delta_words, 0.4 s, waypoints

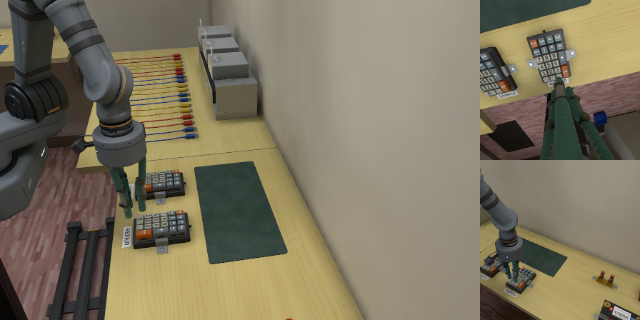R -247 595 732, 1 100 0, 64 0 -77, 24. Base. Camera 687, 0 54 84, 100 1 0

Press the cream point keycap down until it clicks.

R left 28 up 71 away 1 tipaway 0 open 58 B500500500
